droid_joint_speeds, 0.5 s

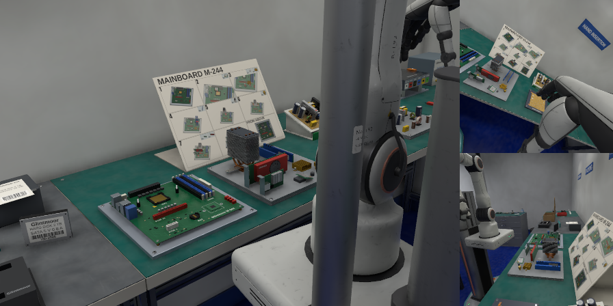R joints 77 -2 101 11 90 -111, 291 -405 321, 0 0 -100, 100 0 0, 136, tips 21 -16 175, 30 148 177, 6 149 178, -18 150 173, -40 147 146. Torso joints 523. Base. Camera -426 493 534, 82 -43 -38, -48 -88 -4

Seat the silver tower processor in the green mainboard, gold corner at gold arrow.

[0.00, 0.00, -0.02, -0.01, 0.02, 0.00, 0.00, 0.000, 0.000, 0.000, 0.000, 0.000, 0.000, 0.000, 0.000, 0.000, 0.000, 0.000, 0.000, 0.000, 0.000, 0.000, -0.027, 0.000, 0.000, 0.000]
